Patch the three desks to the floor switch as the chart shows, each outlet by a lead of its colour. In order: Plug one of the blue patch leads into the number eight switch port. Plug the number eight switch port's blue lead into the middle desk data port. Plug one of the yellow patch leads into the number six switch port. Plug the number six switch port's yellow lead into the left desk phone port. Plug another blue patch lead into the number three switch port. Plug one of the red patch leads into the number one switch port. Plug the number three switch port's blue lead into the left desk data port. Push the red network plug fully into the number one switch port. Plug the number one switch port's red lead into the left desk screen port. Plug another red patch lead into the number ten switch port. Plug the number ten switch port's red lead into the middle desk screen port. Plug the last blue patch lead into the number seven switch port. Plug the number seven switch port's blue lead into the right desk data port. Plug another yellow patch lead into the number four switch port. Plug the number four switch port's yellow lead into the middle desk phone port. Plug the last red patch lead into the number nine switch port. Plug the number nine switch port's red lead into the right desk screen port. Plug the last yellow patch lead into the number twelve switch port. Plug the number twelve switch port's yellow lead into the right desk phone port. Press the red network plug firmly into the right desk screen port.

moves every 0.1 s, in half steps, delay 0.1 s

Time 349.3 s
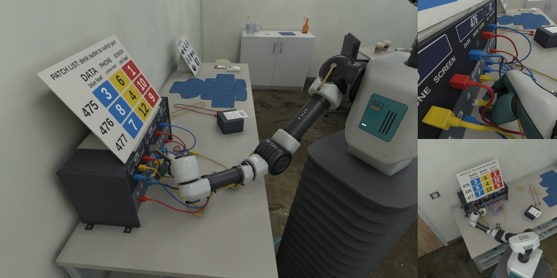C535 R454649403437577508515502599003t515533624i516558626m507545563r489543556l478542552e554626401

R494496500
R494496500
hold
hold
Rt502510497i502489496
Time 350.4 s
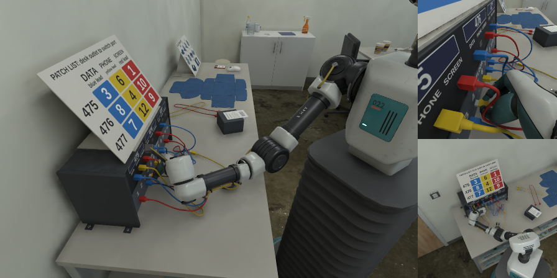C535 R451649403438578510518502598001t513535624i516557626m507545563r490542557l478542551e551623401

R478498496501506502500m500500499
R476500496500504500500
R476500496498502501500i508463480
R476500496
R479500498
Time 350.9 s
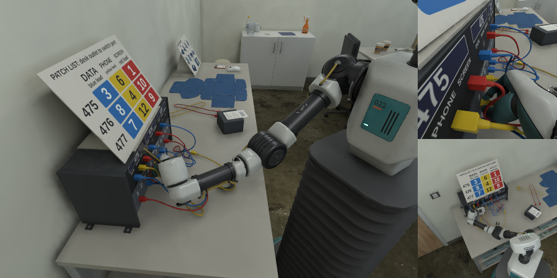C535 R448649402438577513523502597000t510538623i516559626m507545563r490543556l478542551e546617398

hold
R485500500500498500500
R492500502500496500500
R497500503500494500500
hold
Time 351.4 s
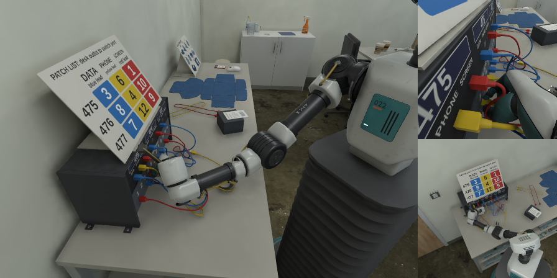C535 R448648402438577512522502598000t509539622i515560627m507545563r490543556l478542551e546616398

hold
hold
R498498501t509529487i507464481m500499501r500499500
R502496499500500500500t507514495i504480491m500498504r500499502l501498502
R502496499t506496501i501500498m500500506r500499505l501497504
R503494497t505489502i499508499m500499506r500498506l500499504
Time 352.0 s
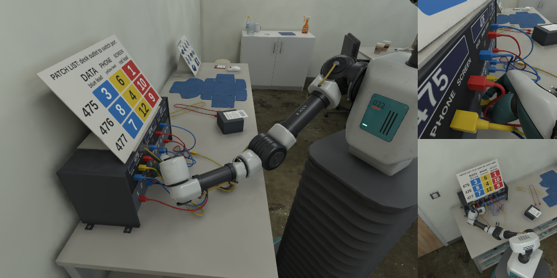C535 R449649402438577511521502598000t511537623i517559626m507544565r490542558l479541552e547618399

R512488497t505488501i498508499r500499504l500499503
R526480495t504489501i498507500m500500502
R545470489t503493500i499502500m500500502r500500502l500500502
R561460487r500500502
R580454504501502502500i500499500m499500502r500500502l501500502
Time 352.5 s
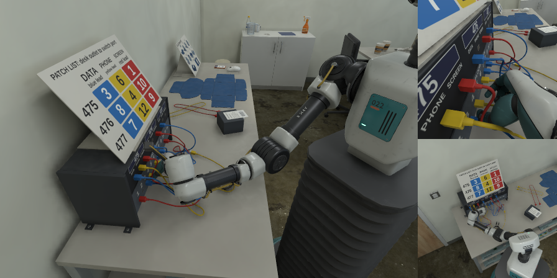C535 R454645401437577511520502598017t517524624i515568625m507544571r490541563l478539557e551622399

R590454530501504502500t499499500m499500502r500500502l501500502
R589464556503508503500t499502500m500500502
R581472572504510505500t498503500m500500502r500499501l500500501
R574484585504510505500t499503500
R570490590504510505500t499502500
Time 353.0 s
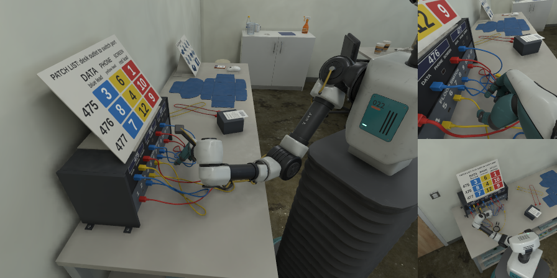C535 R475636413436575515525502597015t515525624i515568625m506543574r490540566l479539559e564634404

R564504594505510503500
R558516594505510503500
R547534593503510503500
R538550589502510501500
R531562585501512498500
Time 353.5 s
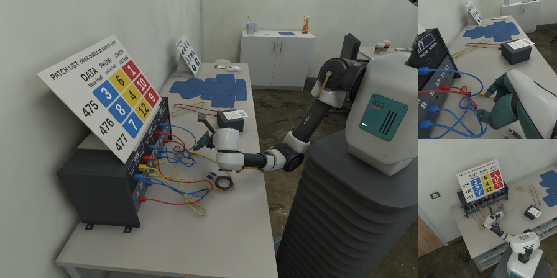C535 R489641437435572522533501595014t515526624i515568625m506543574r490540566l478539559e575644425

R526564578498516494500
R523558560497516490500
R517550539497512490500
R509540516
R505530503
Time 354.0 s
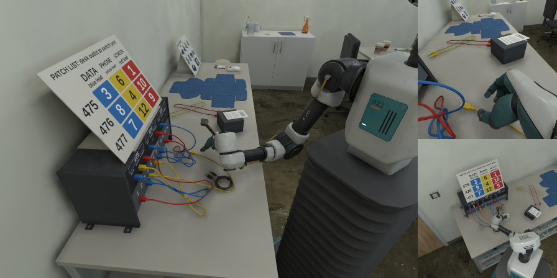C535 R495656453442576528543500590014t515526624i515568625m506543574r490540566l478539559e581645444

R501514496
hold
hold
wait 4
R499496498
hold
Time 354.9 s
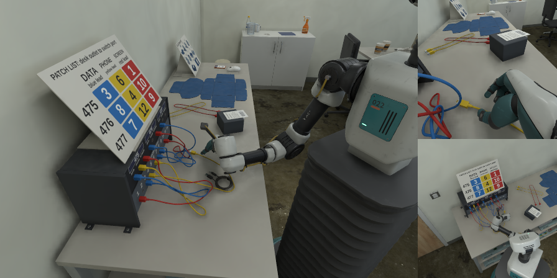C535 R495660453442577528543500590014t515526624i515568625m506543574r490540566l478539559e582645444

hold
hold
R474508512500502500500
R448518523
R439526528502504499500
R450528523
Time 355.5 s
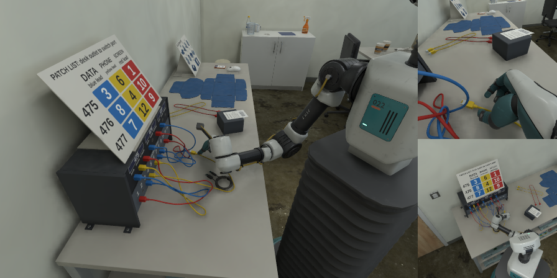C535 R490661455442577528544500590014t515526624i515568625m506543574r490540566l478539559e578644445

R472524512t501504499i501495499
R492516502t500503500i500496500
R503508497t500503500i500496500
R503502497t500502501i500497501
Rt499502500i500496500
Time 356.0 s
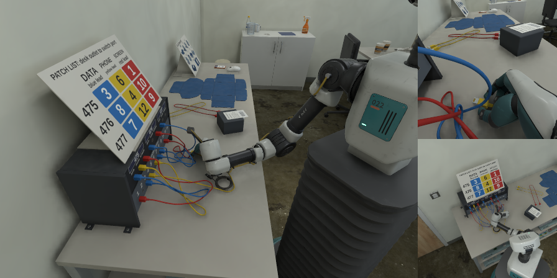C535 R483667458443576530545499589009t516530624i515564625m506543574r490540566l478539559e574642444

Rt499503500i501495500
Rt499504500i501494500
Ri500495500
Rt498500500i499499500
R504500499t499508498i501492497m500500499r500500499l501500499
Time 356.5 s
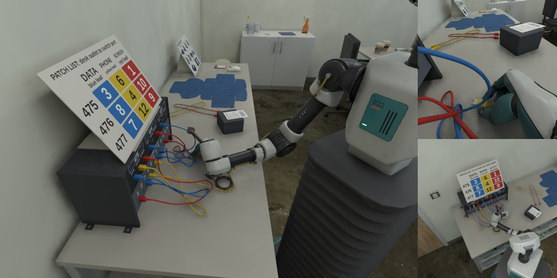C535 R483667458443576530545499589004t517532625i516558626m506543574r490540566l478539559e574642444

R510500497t500517494i503484493m500500497r500500497l501500497
R522498490t501524490i504477489
R538494481m500500497r500500497l501500497
R545472477501498502500t500520493i502480492m500500497r500500497l501500498
R546438479501496504500t501512496i500487495m500500497l500500498
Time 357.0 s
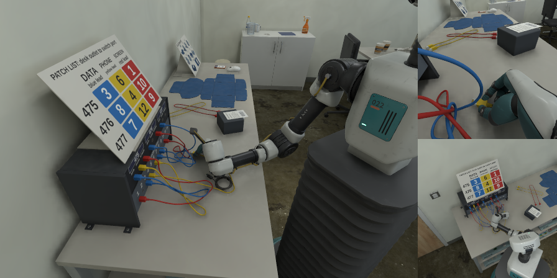C535 R486667457443577529545499589001t516534624i519557625m506543571r490540563l479539556e577644444

R546424485502488508500t503510497i495489495m500500497r500500497l500500498
R546438487504476513500t508512496i492487494m500500497l500500498
R550450486505468517500t509516495i499483493m500500497r500501497l500501498
R553442483507466517500t506519494i502482493m500500497l500501498
R548422480506468515500t502517494i502485494m500500497r500501498
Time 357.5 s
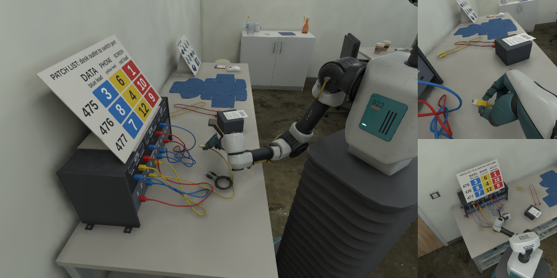C535 R498653452433571522531500595002t517533624i517556625m506544566r490540559l479540553e590646448

R535404477508476512500t500519494i503482493m500501498r500501499l500501499
R524392474510484512500t500516495i503484494r500501499l500501499
R514388475512490511500t500518494i503482493m500501499l500501499
R509390474513494511500t500520492i504479491r499501499
R505390474515496508500t500523491i504477490
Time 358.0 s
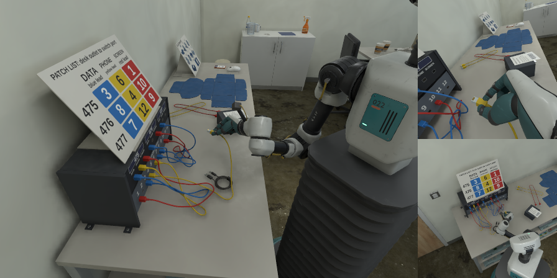C535 R506629447422561512512495599002t519534624i516557626m506545563r490541557l478541551e596648446

R503392466518500503500r500502499
R498394455519504494500i504477489
R481408441515504487500
R457426431508500485500
R436458435499496490500
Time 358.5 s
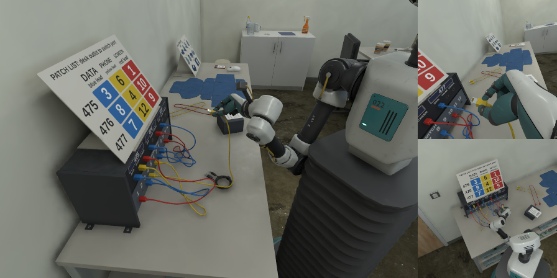C535 R505602437423560521512482598002t517534624i518557626m506545563r490543556l478542551e580645418

R416492447489494499500
R409528464485494504500
R410552476482494503500
R418568484480494497500
R424576488481494491500
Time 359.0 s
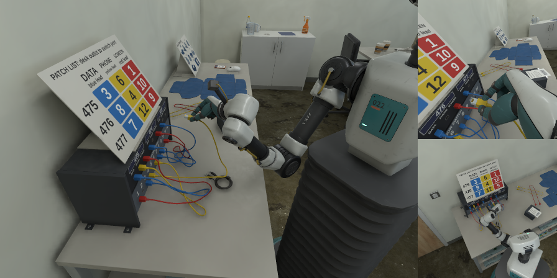C535 R484603425424564513508489599002t517534624i518557625m506545563r490543556l478542551e566637411

R432574495485496484500
R442564500487502477500t504523491
R447550505492504479500
R446536507497504488500
R450524508501502496500
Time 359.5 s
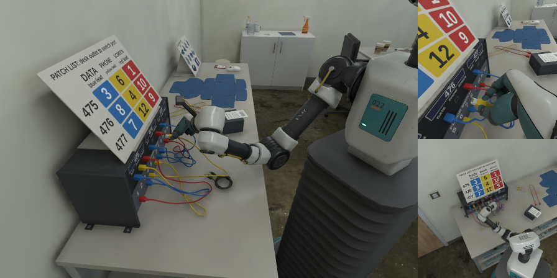C535 R467621423434575504507500600002t518534624i518557625m506545563r490543556l478542551e557634417

R464514504
R482508501
R494500500t501516494i501484493
Rt501510497i500490496
hold
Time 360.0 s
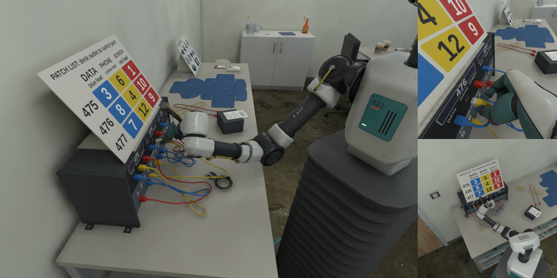C535 R458626425436576505508500600002t518534624i517557625m506545563r490543556l478542551e553631418

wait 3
R504496499
hold
hold
R496492501501498496500
R490490501503494489500
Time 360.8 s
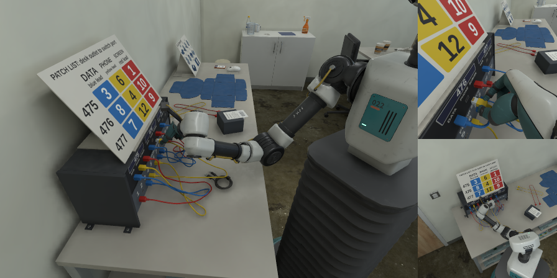C535 R458626425436577505507500600003t518533624i516557625m506545563r490543556l478542551e553631418

R488490501504492486500
R492494500505492488500
R494494500504494493500
R494494500
R494496500t500511497
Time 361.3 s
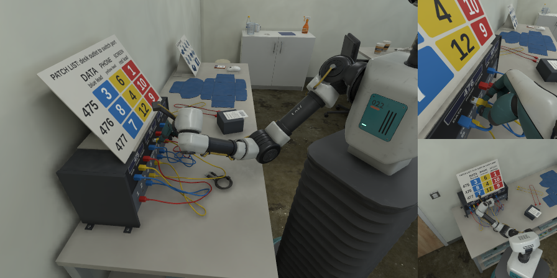C535 R456625425443582504501496600003t518533624i516557625m506545563r490543556l478542551e549627418

R496496499
R498496499
hold
hold
hold
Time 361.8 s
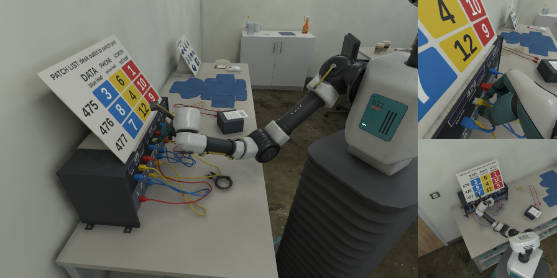C535 R454625425443582504501496600003t517533624i516557625m506545563r490543556l478542551e548626417

Rt501512496i502488496
R500496500500502500500t501516495i503484494
R493498498500504500500t502524490i505476489
R487498498501508502500t502528488i505472486
R482498497501508502500t503530486i506469484
R480500497501508502500t504533484i507466481
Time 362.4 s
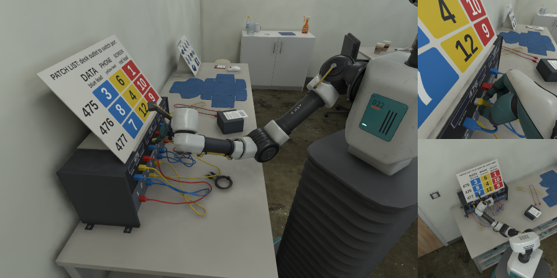C535 R453625425443582506504496600001t516535624i516557625m506545563r490543556l478542551e547625416

R480500495
R477502494500502500500t506531484
R478502496
R480502495
R480500495t507531485
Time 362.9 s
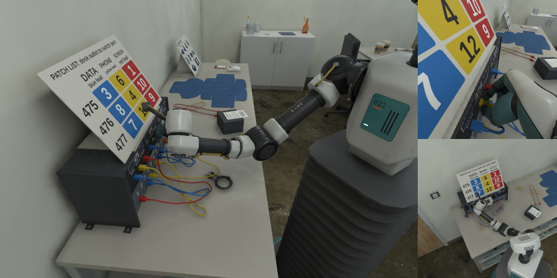C535 R451625425444582509509495599000t512536623i516558626m506545563r490543556l478542551e544622414

R482498497
R491500498499496502500
R498500499499494502500
R498500499
hold
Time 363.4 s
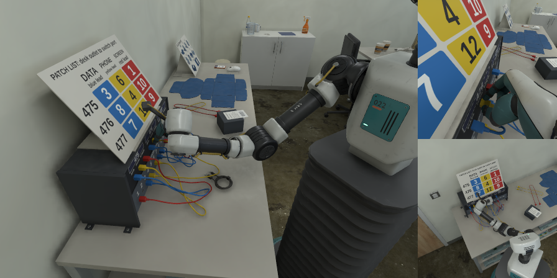C535 R450625425443582507508496600000t511536622i516558626m506545563r490543556l478542551e544622415

hold
R499498498t505522491i505474488
R502496499500500500500t501507498i501492497
R504494499t500499500i500501500
R506492498t500497500i500503500
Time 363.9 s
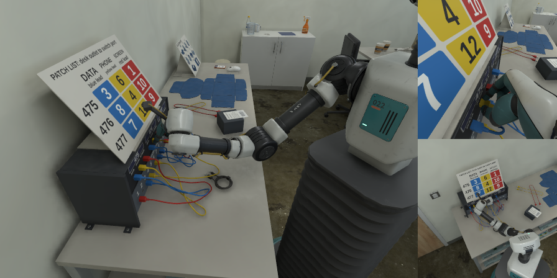C535 R450625425443582507507497600001t511535623i516559626m506545563r490543556l478542551e545623415

R516488498t500495500i499506500m500500501
R528480496t502491501i499508499m500500502r500499502l500499501
R542470494t503494501i499506499m500499507r500498506l501498505
R552462493t503497501i500502500m500499504r500498504
R555458497499492498500m500499507r500498506
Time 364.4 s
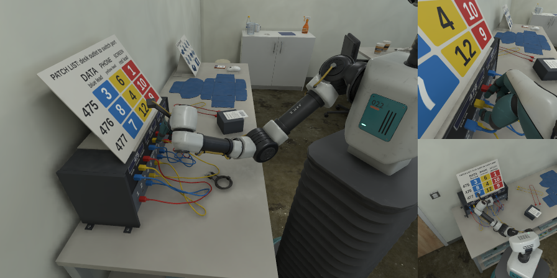C535 R455622425443582507507496600014t513527624i515567625m506544566r490542558l478540552e547624415

R551460502499482496500m500500505r500499505l501499503
R535470507498472492500m500500505r500499505
R519482507498468492500r500500502l500500502
R506490507498466492500m500500502r500500501l500500502
R500494506498466492500
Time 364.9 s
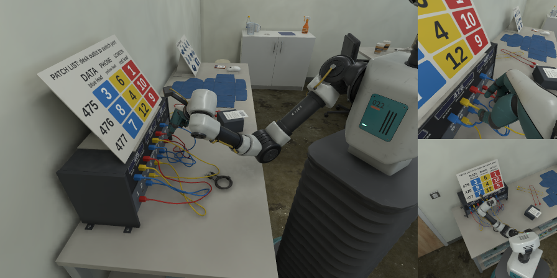C535 R465614425446584496490498599013t514527624i515567626m506543573r490540565l479539558e550628419

R500496506498472492500
R501496504498478494500
R502496501501484496500
R502496499501490498500
R502496499500494500500
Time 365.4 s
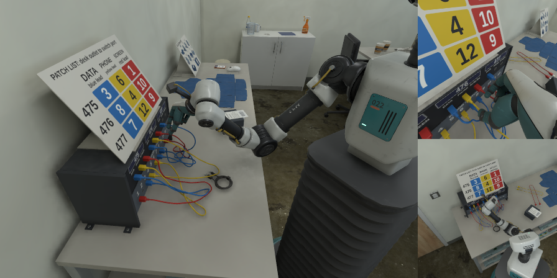C535 R465614426453587484468500595013t514527624i515567626m507543574r490540566l479539559e549629428

hold
hold
hold
B499499500
B497497501
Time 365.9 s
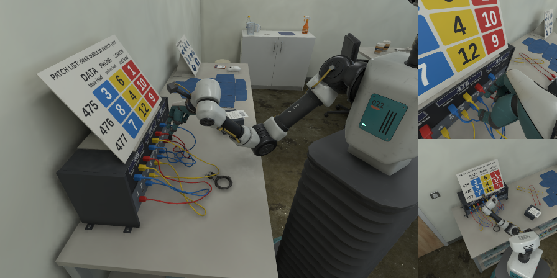C535 R465614426454587482465500594013t514527624i515567626m507543574r490540566l479539559e549629430

B495493502
B492489503
B489486503
B486483504
B483479505
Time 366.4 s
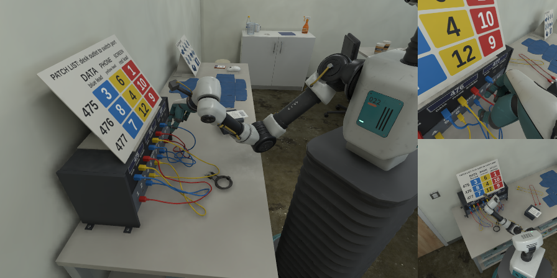C535 R465614431454587482464500593013t514527624i515567626m507543574r490540566l479539559e550629435

B480476506
B479474506
B477471507
B475468508
B474467508
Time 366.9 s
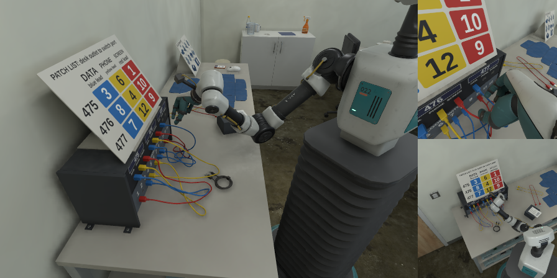C535 R467614445455587481462500592013t514527624i515567626m507543574r490540566l479539559e551629450

B472465508
B471464509
B470462510
B469462509
B469461509
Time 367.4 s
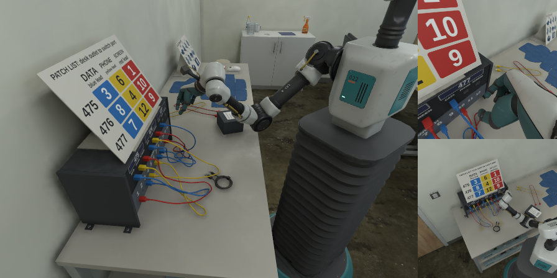C535 R469614464455587479459500591013t514527624i515567626m507543574r490540566l479539559e553629471

B469461509
B470462509
B470463509
B471464509
B472465509
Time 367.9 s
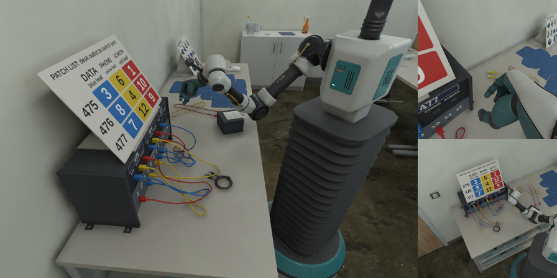C535 R470614485456587478456500590013t514527624i515567626m507543574r490540566l479539559e554629495

B474467508
B475469508
B477471507
B480474506
B481477506
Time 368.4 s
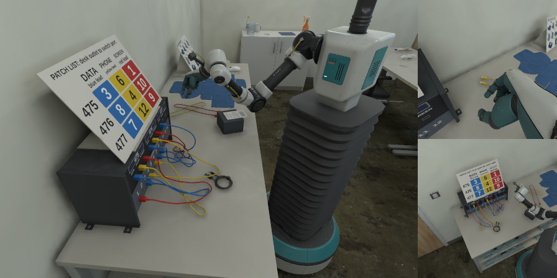C535 R471614502457587477453500588013t514527624i515567626m507543574r490540566l479539559e554629514

B483480505
B486483504
B489486503
B492490503
B495494502
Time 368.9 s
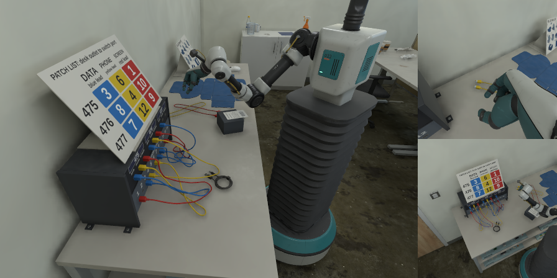C535 R471614511457587476452500588013t514527624i515567626m507543574r490540566l479539559e554629526

B498497501
hold
hold
hold
hold
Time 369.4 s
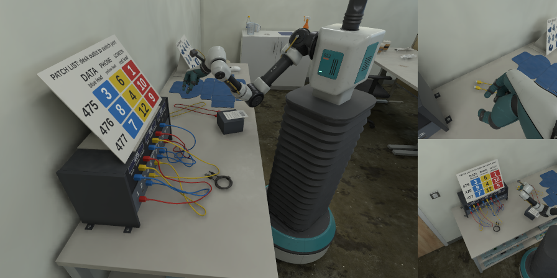C535 R471614512457587476452500587013t514527624i515567626m507543574r490540566l479539559e554629528

hold
hold
hold
hold
R498500500500492498500
R490506501499482496500
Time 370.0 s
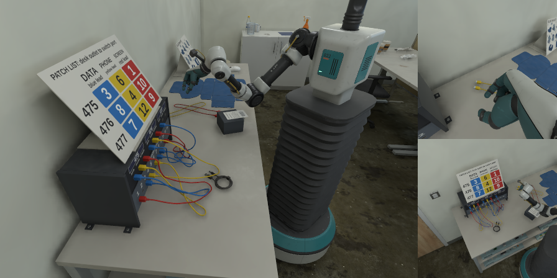C535 R471614512457587476452500587013t514527624i515567626m507543574r490540566l479539559e554629528

R484510504499472494500
R480514505501466492500
R480514505501464492500
R480514505499462492500
R482512504499462490500
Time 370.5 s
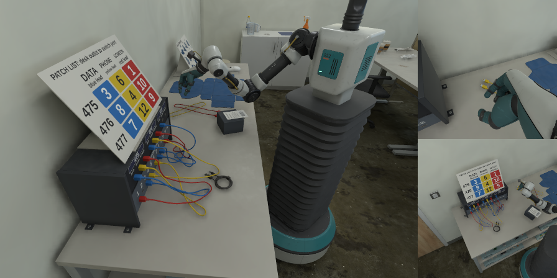C535 R467618513469589467433504574013t514527624i515567626m507543574r490540566l479539559e551627540

R485512506499462490500
R487514508499462492500
R489514507499462492500
R489514509499464492500
R491512509497464492500
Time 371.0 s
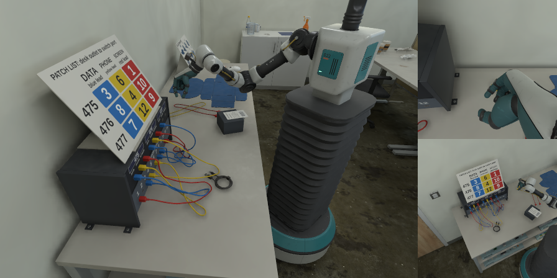C535 R463623514489591460412511547013t514527624i515567626m507543574r490540566l479539559e548621557

R494512513497462492500
R498514514497462492500
R500514516495462493500
R504514516493462493500
R507514519493462495500
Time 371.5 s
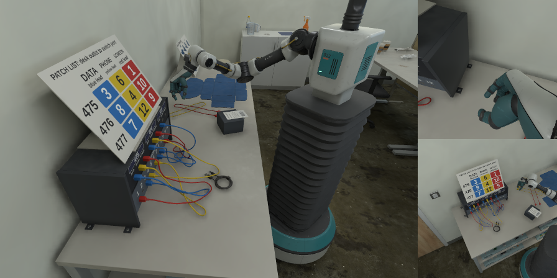C535 R462627517510590457403518515013t514527624i515567626m507543574r490540566l479539559e547612570

R509516521493464495500
R511516523493464495500
R515516524493462495500
R519516526492462497500
R524516527492464497500
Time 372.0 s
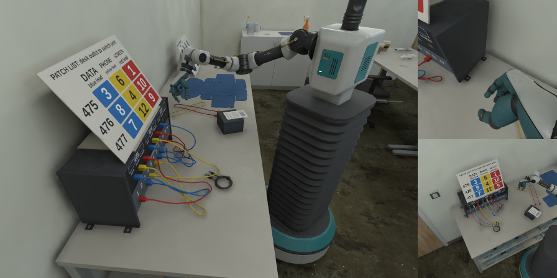C535 R464632523529586459405523481013t514527624i515567626m507543574r490540566l479539559e547605579

R526518529490464497500
R528518531490462499500
R532518532490462499500
R537518534490464499500
R539520533488464500500
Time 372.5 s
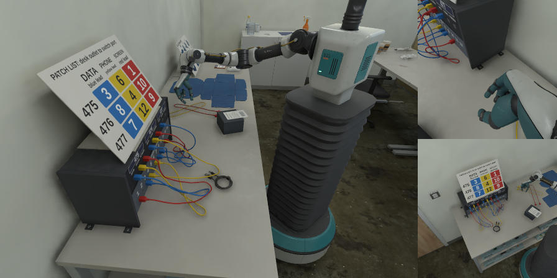C535 R471637531544582464417522449013t514527624i515567626m507543574r490540566l479539559e547599584

R541520537486464502500
R543520537486462502500
R547520538486464502500
R549522538486464502500
R552526542486464502500
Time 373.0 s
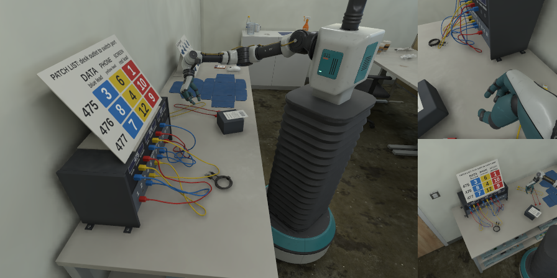C535 R481643541554579470437513423013t514527624i515567626m507543574r490540566l479539559e548597587

R554532539484464502500
R551538538484466504500
R540542531488474504500
R529544520492482501500
R515538508
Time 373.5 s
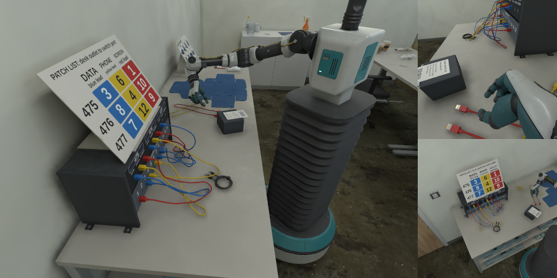C535 R493653551559577476461501408013t514527624i515567626m507543574r490540566l479539559e549599586

R506528499
R501514496
hold
R504496499
hold
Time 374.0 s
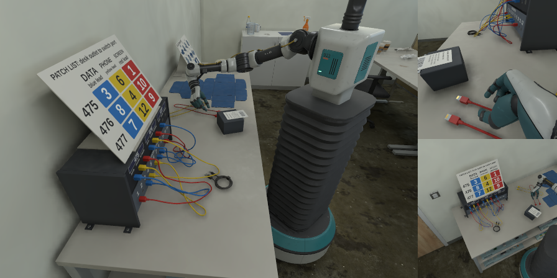C535 R494660552561576477465500406013t514527624i515567626m507543574r490540566l479539559e548604581

hold
R526504486500502502500
R549512473500504502500
R564520467500506500500
R560524468498508500500
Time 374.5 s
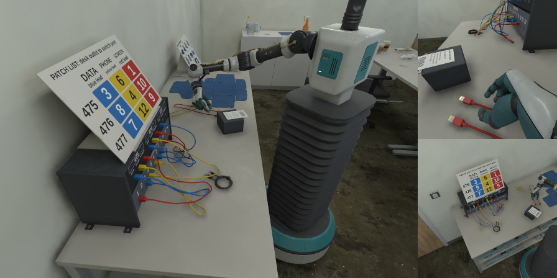C535 R499662550560577477464500407013t514527624i515567626m507543574r490540566l479539559e553602588

R545524476t501502500i500496499
R523518487500504500500t501507499i501491498m500500498r500500499l500501499
R507512495500502500500t500504500i500495500m499500500r499500500l500501500
R502508498t500503501i500498501l500500501
Rt500502501i500498501m500500501r500500501
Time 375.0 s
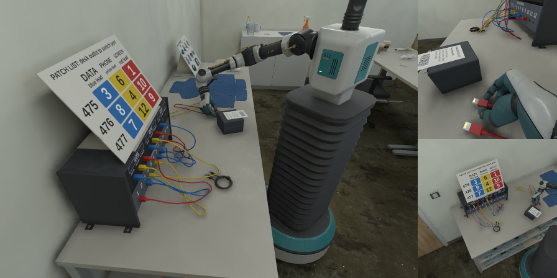C535 R507667545559577474460499408005t515532624i516561625m506543573r490540565l479539559e558599595

Rt499503500i501496500
Rt498505500i500494500
Rt498502499i500498499
Rt499508497i501493497m500500499r500500499l500500499
Rt500515495i502486495m500500497r500500497l501500497
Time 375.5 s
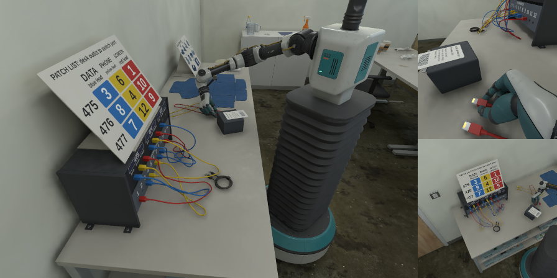C535 R507667545559577474460499408003t517533625i516559626m506543574r490540566l479539560e558600595

R504496499t501522491i504479491
R502488500t501524491i504478490m500500497r500500497l501501497
R502468500t500520493i502480492m500500497r500500497l501500497
R499450496500502500500t502512496i498487495m500500497r500500497l500500498
R483440476502512500500t504510497i500490496m500500497r500500497l500500498
